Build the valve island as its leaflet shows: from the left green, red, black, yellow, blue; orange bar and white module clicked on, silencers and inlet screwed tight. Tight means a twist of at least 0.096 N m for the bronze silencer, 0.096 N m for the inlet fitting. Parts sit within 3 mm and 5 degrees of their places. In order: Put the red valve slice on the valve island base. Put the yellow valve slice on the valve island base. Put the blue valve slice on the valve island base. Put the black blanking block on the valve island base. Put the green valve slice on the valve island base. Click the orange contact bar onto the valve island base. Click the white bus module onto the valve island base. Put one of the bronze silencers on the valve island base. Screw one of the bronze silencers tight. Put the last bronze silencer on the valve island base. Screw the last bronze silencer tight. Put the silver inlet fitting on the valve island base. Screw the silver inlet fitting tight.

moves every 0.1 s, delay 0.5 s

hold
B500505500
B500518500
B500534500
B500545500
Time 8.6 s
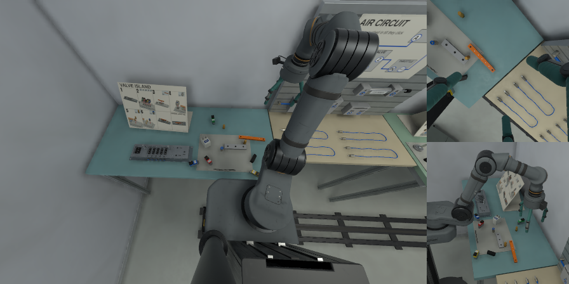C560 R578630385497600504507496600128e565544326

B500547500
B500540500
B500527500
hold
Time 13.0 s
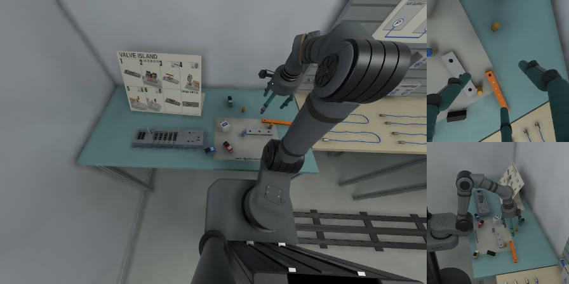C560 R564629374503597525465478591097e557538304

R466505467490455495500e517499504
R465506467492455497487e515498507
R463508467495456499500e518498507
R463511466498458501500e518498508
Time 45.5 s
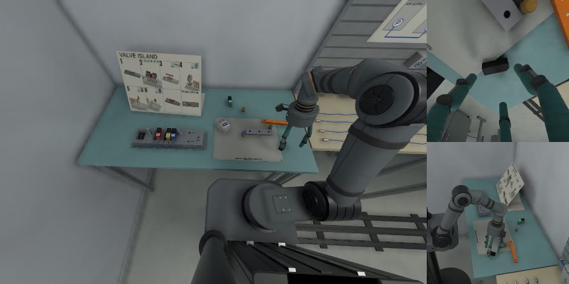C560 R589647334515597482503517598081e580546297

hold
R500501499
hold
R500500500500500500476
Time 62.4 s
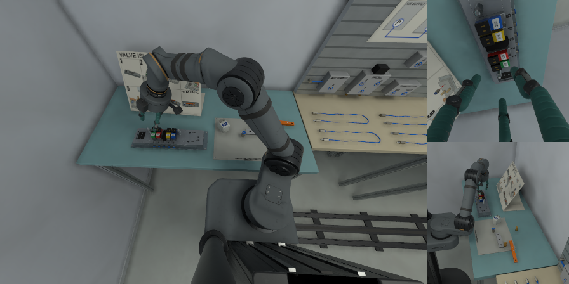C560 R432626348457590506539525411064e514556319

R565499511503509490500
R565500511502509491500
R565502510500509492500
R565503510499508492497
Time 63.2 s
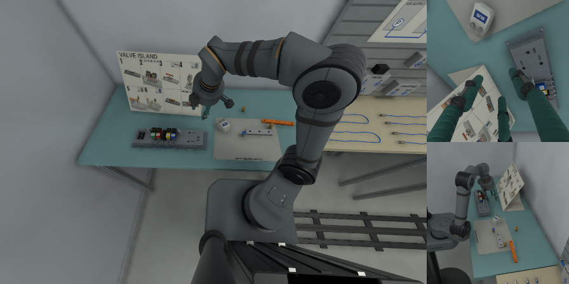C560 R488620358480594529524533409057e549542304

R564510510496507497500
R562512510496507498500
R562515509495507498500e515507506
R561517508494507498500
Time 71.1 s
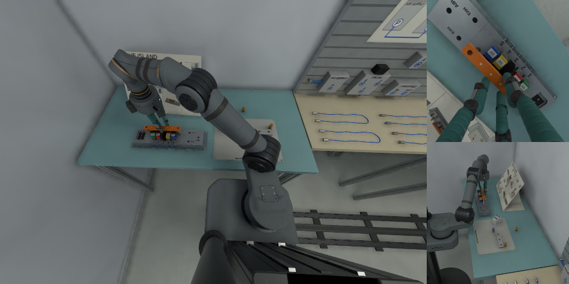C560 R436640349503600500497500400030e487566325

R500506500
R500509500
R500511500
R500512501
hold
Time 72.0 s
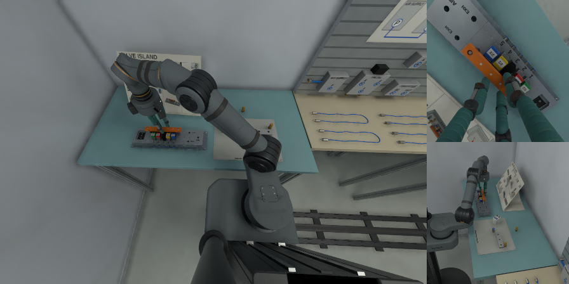C560 R436641350503600500497500400030e487567325

R500496500
hold
hold
R500496500500500499510
hold
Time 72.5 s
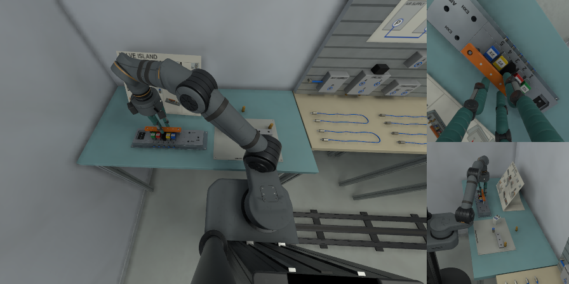C560 R436641349503600500497500400030e488567325

hold
hold
hold
hold
R501494500500500501500
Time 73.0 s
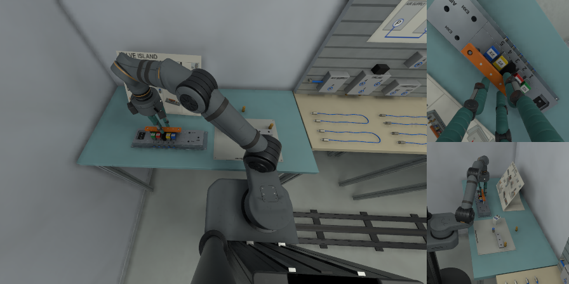C560 R436641349503600500497500400030e488566325

R503482501501499502500
R512477503505495507508
R525481506511491513500
R539486508516486516515
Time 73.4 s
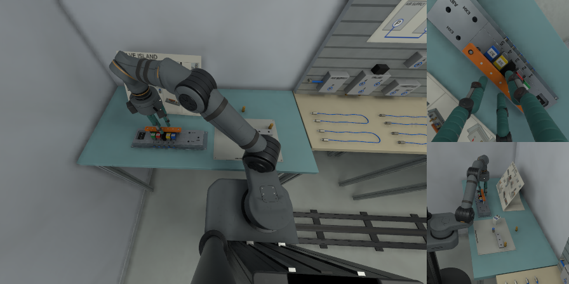C560 R436640349504600500497500400040e487566325

R546490508519481515500
R551493507519477508514
R556496507518474497500
R560499509512472490517
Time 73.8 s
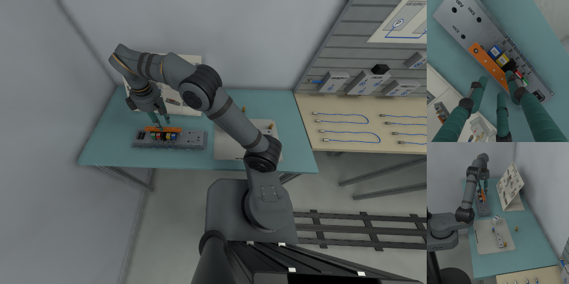C560 R439634350499600503501503400042e494562323

R562503508502470485500
R560507508494472485510
R552509506486474490500
R546510503482477496500
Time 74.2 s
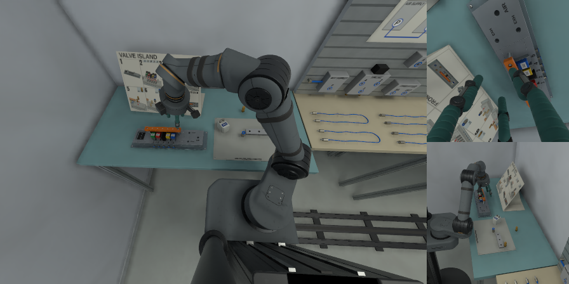C560 R457630354475593526524533409060e528550311

R541511503481480502500
R536512502481484506500
R525511502485489507500
R515510502491494505500
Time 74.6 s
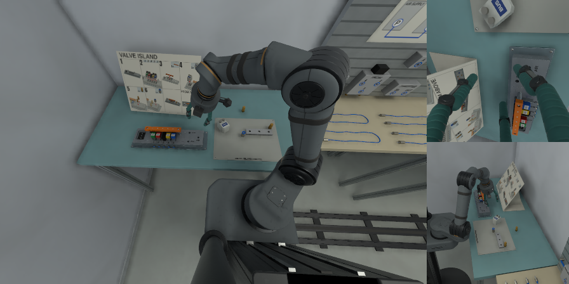C560 R484630358479595524566532432081e546544307

R506506500496497502500
hold
hold
hold
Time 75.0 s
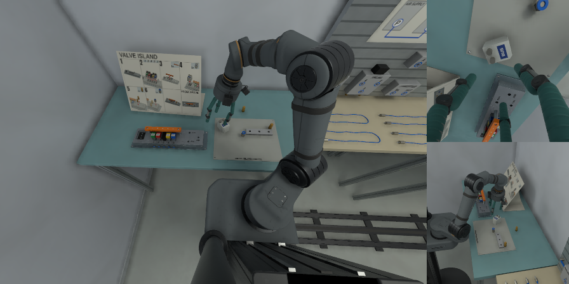C560 R503635359475596491585517450082e552547318

R501509501
R501517501
R501520501
R500519500
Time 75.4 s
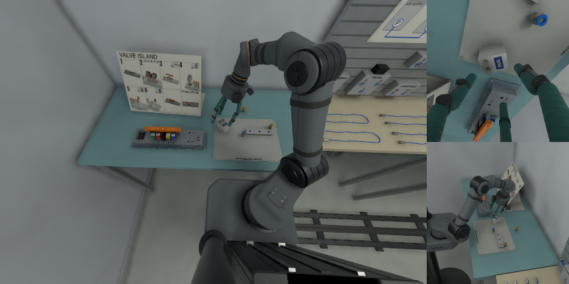C560 R507638359471594481587517454082e553549324

R500517500
R500513500
R500507500
hold
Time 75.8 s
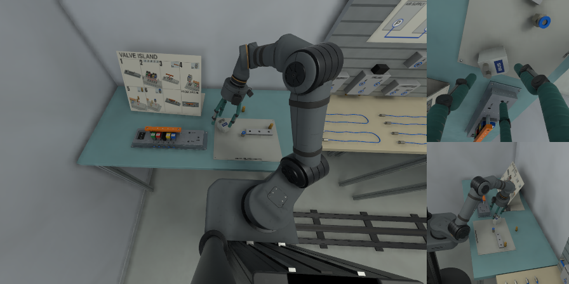C560 R507642360472594481587517454082e553550325

hold
R501500500501500500475
hold
R500499500
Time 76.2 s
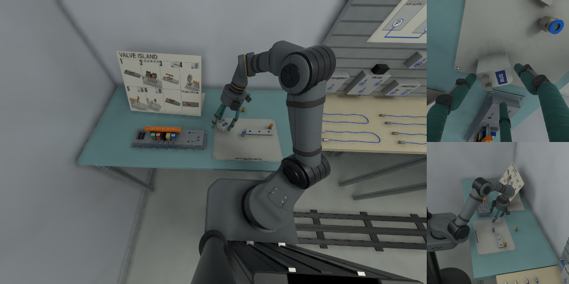C560 R507649360472594481587517454082e552553327

hold
hold
hold
hold
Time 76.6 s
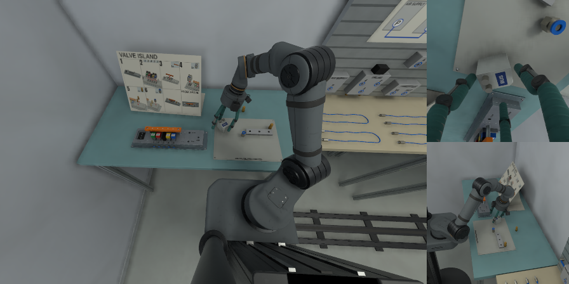C560 R507650360472594481587517454082e552553327

hold
hold
hold
R499488500501501500500
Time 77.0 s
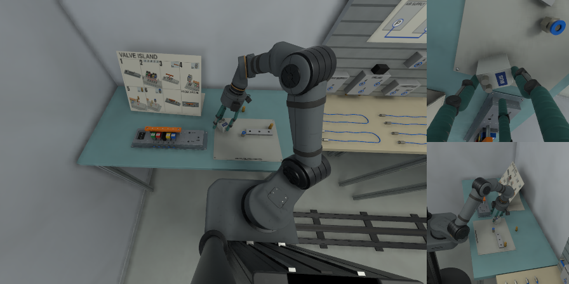C560 R507649360472594482587517454066e552553327

R495474500504502499500
R485463499509504496500
R474459498514506494500
R462461498517508495500
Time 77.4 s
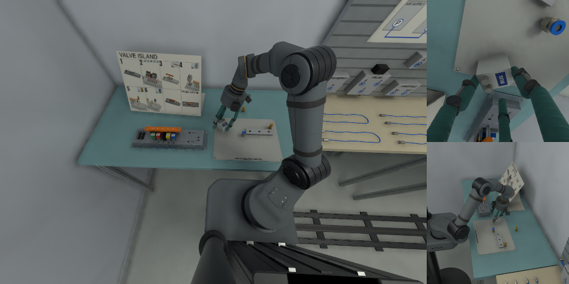C560 R507649360472594482587517454065e552553327

R454466497518510497500
R448472496517510501500
R444477495515510504500
R442483495511511507500
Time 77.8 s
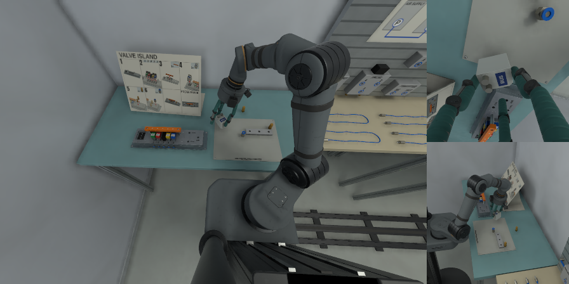C560 R503637359474596493585519451065e552548320

R440486495508510511500e476507497
R441490493504509513500
R442492492500508513500
R440496492494508511500
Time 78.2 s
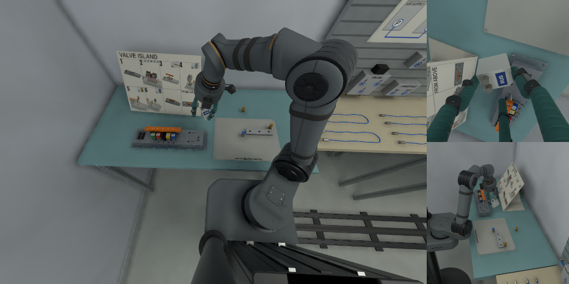C560 R482623358478595521578531445065e547542308

R439500492489507509500
R440503492486506506500
R442505491484506503500
R442509491484506501500
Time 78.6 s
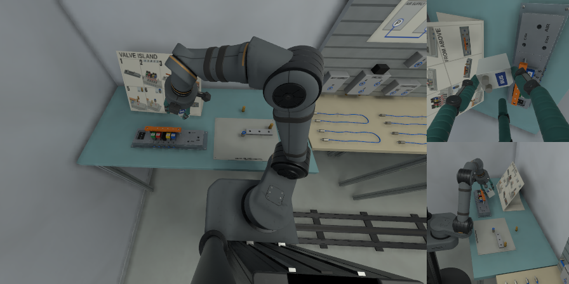C560 R456617354468588534563547438065e535544307

R443514492486505500500
R448522492488505500500
R456528493490504499500
R474533496495502499500
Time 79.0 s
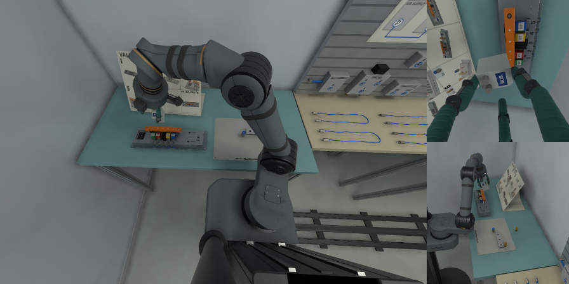C560 R429617350463590521551539424065e516550313

R490534499499501500500
R500526500
R502518501500500501500
R501509501
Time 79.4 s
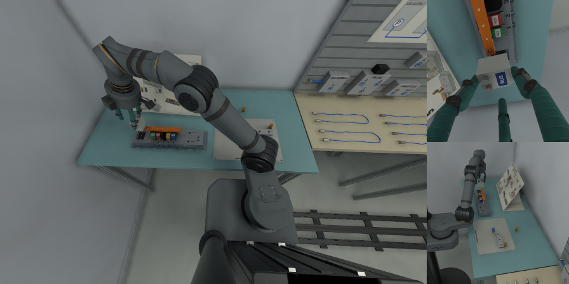C560 R406625346466594503545520413065e488561321

R501503500
hold
hold
hold
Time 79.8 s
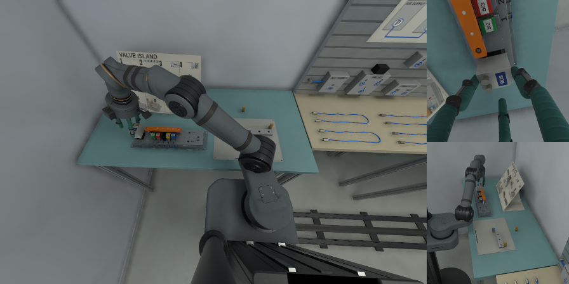C560 R400638345466594501544517412065e480569322

hold
R500503500
R499506501500500501500
R499507501
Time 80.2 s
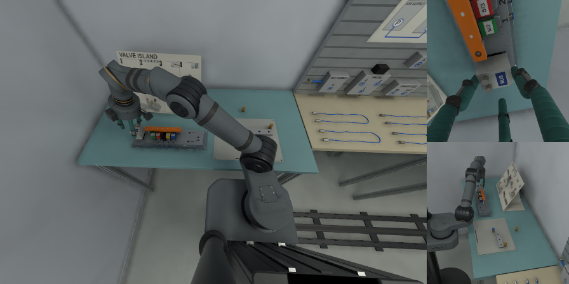C560 R401640345466594501544517412065e481570323

R500506500
R500505500
R500506500e500506501
hold
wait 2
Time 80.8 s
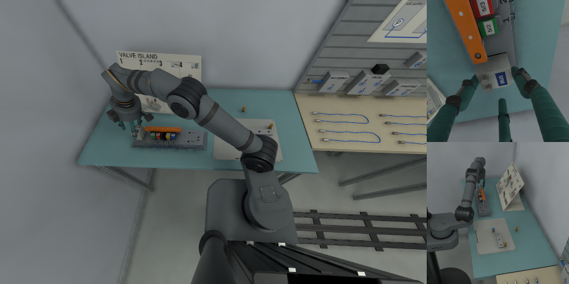C560 R401642345466594501544517412065e481571323

R500508500
R500510500
R500512500
R500513500
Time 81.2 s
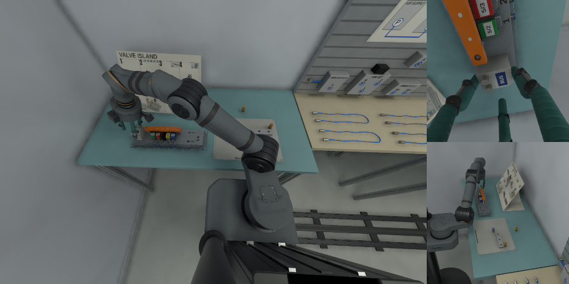C560 R400642345465594501544518412065e481572323

R499513500
hold
R500508500
R500504500
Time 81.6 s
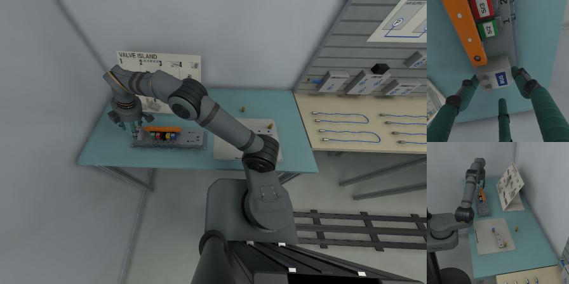C560 R400643345465594502544518412065e481572323

R500500500
R500497500
R500496500
hold
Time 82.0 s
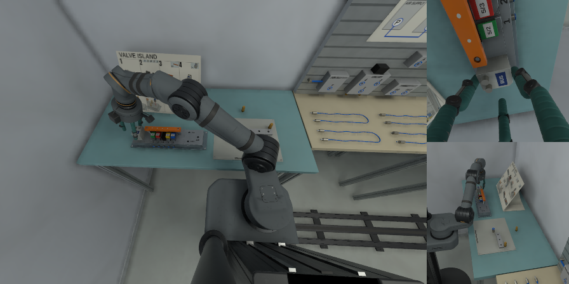C560 R400643345465594501544518412065e481573324

hold
R500496500500500500510
R500496500500500500509
hold
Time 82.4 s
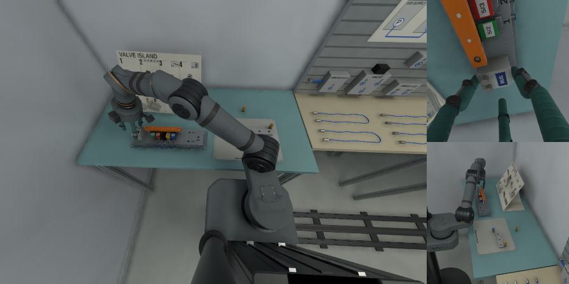C560 R401643345465594501544517412065e482572323

hold
R500495500
R500482500
R507470502501500500497
R519463507503500500500
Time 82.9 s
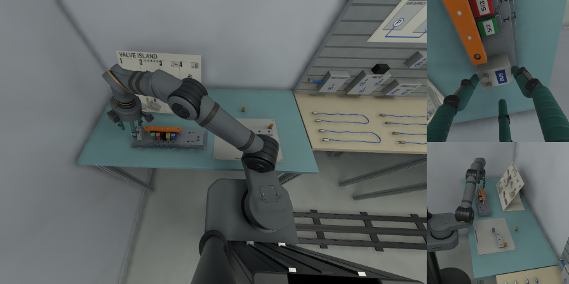C560 R400642345465594501544518412072e481572323

R534465512506500500495
R547475516509500500500
R554484519510500500494
R557489521511500499500
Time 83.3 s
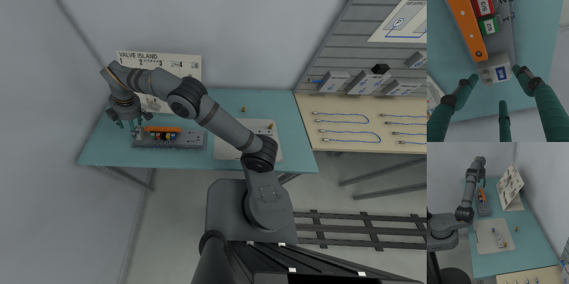C560 R400638345465594501544517412074e481570323

R558493521512500498495
R558495520513499498500
R558496520512499497494
R558498520511500496500
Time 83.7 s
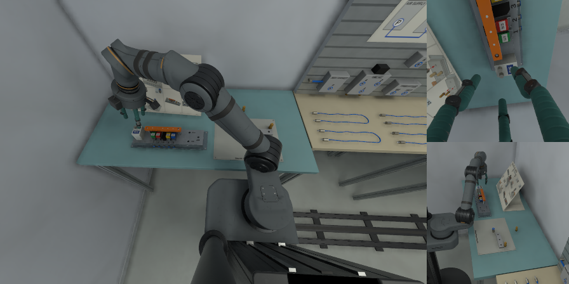C560 R414624350464593510544526414066e495559321

R558500520510500495494
R558501520508500494500
R558503519504499492495e528498494
R558505519501499490500
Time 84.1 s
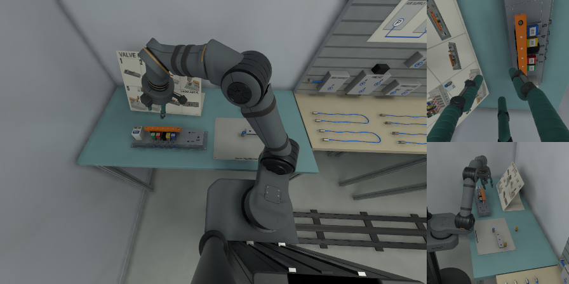C560 R440621360465589527544542421058e519550315

R559506519498499490494
R558508519496499491500
R558510519494499491494
R558512518492498491500
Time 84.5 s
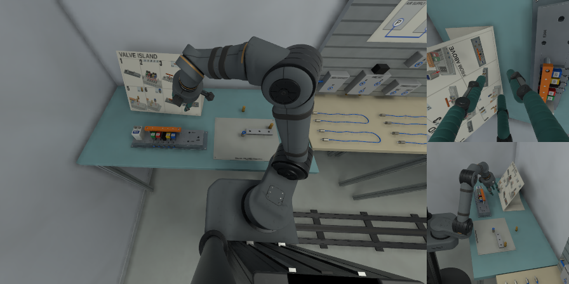C560 R465620369470586541547551428048e538545310

R557514518490498491500
R556517517488498492500
R554520516487498493500
R552522515486498493500
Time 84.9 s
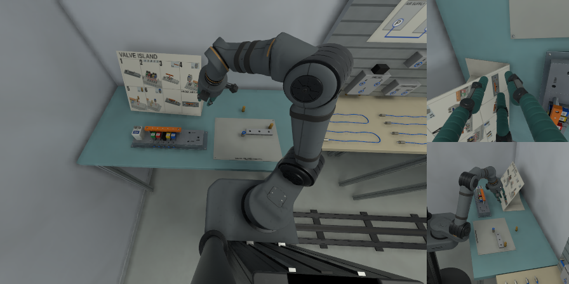C560 R491623378481590540556543429039e548544310

R545524513487498494500
R535525511489499496500
R525522507492499498500
R516517505495499498500
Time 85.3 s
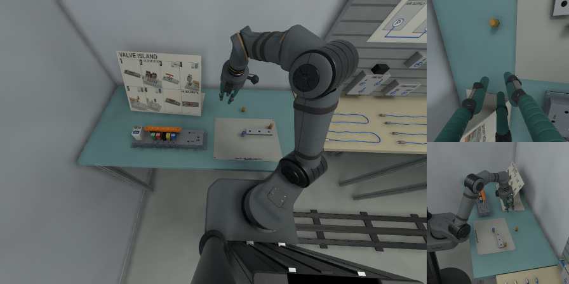C560 R517629386491596525562525426034e553546318

R509511503
R503505501500500499500
hold
hold
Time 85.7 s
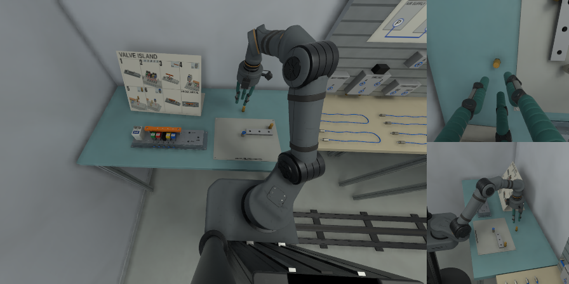C560 R536640392498600505566505425034e555553333

hold
R499509500
R499519500
R500521500
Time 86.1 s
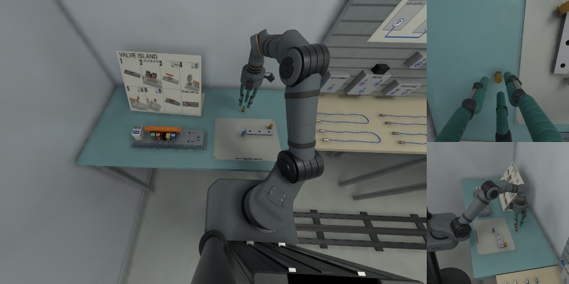C560 R541645394500600500566500425034e556557338

R500517500
R500509500
hold
hold
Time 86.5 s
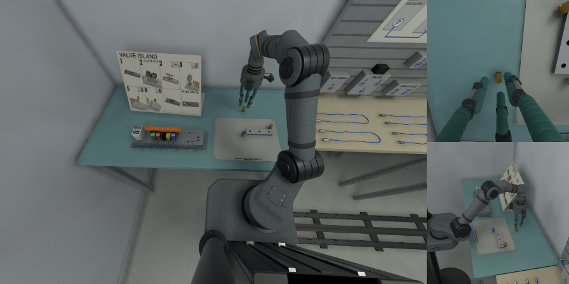C560 R541646394500600500566500425034e556557339

R500500499500500500478
hold
hold
hold
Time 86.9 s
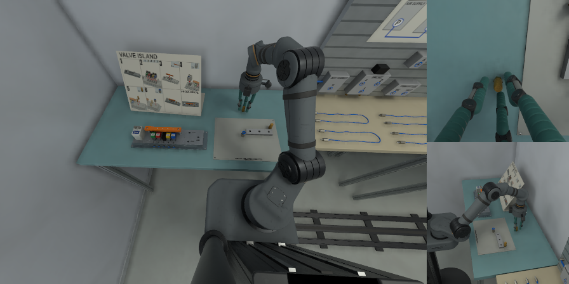C560 R541654394500600500566500425034e555559340

hold
hold
hold
hold
R500500500500500500494
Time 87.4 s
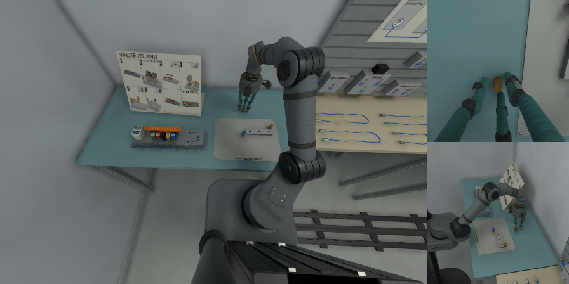C560 R541654393500600500566500425034e556559340

hold
hold
hold
R496488499503498500500
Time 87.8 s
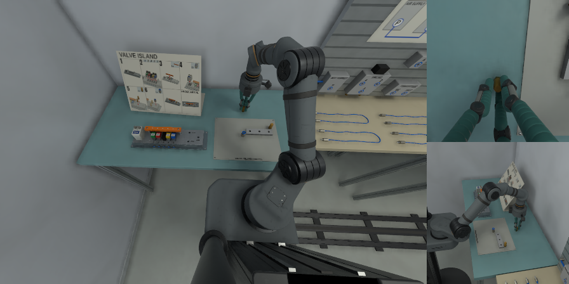C560 R541654393500600500566500425016e556559340

R491477496507496500500
R478472489514492500500e501479459
R465473482520487500500
R456477477521483501500
R450482474518480501500
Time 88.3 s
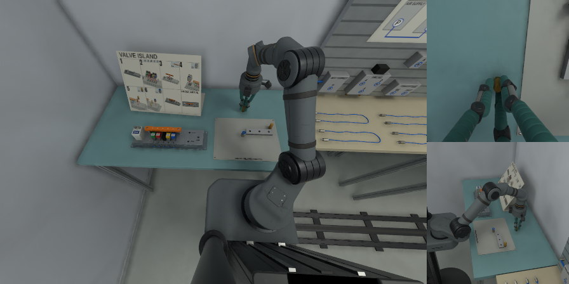C560 R541653393500600501567500425015e556559340

R448488473512478499500
R448492472507476498500
R448495472501476497500
R448497471496476495500
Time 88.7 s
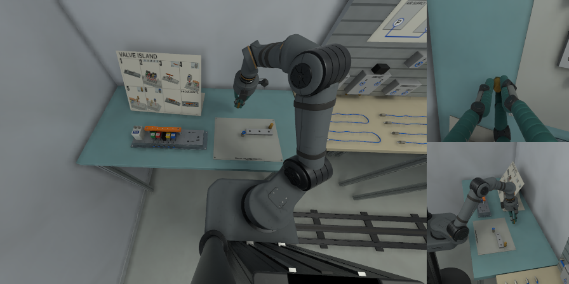C560 R529641388498597525577518439015e556550323

R448500470491477493500
R449503470488478492500
R451505470486480491500
R454507471485482491500
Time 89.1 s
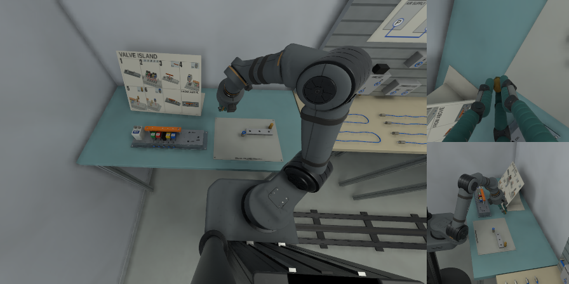C560 R507636375488591539593524472015e553544308

R460510475486486492500
R469512481489490493500
R481512488494494495500
R491511494497497498500
